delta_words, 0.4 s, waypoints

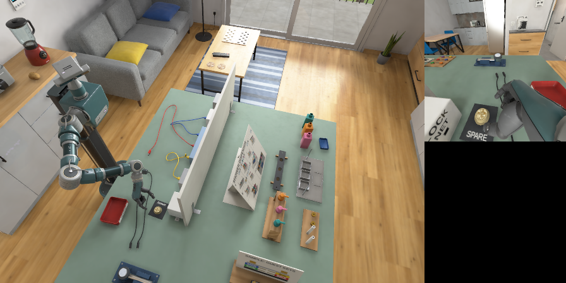R -372 1357 586, 56 78 -28, -45 0 -89, 39, tips 15 10 125, 15 84 126, 6 44 74, -10 40 66, -21 39 59. Base. Camera 2289, -1 80 60, 100 1 0

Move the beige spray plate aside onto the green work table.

R right 21 down 24 near 9 open 4t501497500i500503500m500500500r500500500l500500500 B500500500
